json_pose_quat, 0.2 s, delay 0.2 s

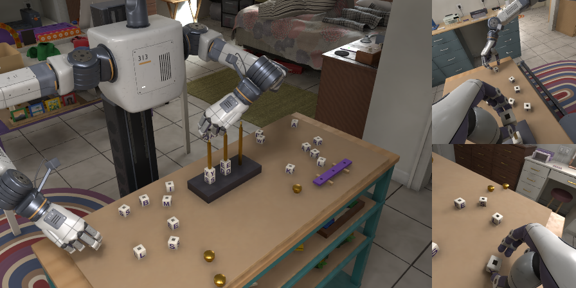R 452 -451 851, -10 39 -91, 97 25 0, 36, tips 15 22 124, 23 72 125, 6 72 125, -10 40 66, -21 39 60. L 484 -67 1019, -41 0 -91, 2 100 0, 18, tips 15 -30 124, 24 -64 125, 7 -63 126, -10 -43 56, -22 -42 51. Base. Camera 1189 -668 1564, -63 56 -53, 67 74 -1
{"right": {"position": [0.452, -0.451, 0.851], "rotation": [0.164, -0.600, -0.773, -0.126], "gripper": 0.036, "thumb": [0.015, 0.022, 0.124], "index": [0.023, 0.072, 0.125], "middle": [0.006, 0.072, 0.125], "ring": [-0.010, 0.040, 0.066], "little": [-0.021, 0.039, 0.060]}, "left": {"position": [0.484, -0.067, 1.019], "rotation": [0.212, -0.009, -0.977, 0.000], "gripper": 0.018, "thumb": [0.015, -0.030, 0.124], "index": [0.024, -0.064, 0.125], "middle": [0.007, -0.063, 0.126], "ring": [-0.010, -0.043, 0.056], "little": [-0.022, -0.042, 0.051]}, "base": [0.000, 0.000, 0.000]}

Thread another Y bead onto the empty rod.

{"right": {"position": [0.451, -0.443, 0.833], "rotation": [0.164, -0.599, -0.773, -0.128], "gripper": 0.022, "thumb": [0.015, 0.030, 0.124], "index": [0.023, 0.065, 0.125], "middle": [0.006, 0.064, 0.126]}, "left": {"position": [0.483, -0.067, 0.981], "rotation": [0.213, -0.009, -0.977, 0.000], "gripper": 0.004, "thumb": [0.018, -0.052, 0.116], "index": [0.023, -0.053, 0.122], "middle": [0.006, -0.051, 0.121], "ring": [-0.010, -0.042, 0.056], "little": [-0.021, -0.042, 0.051]}}
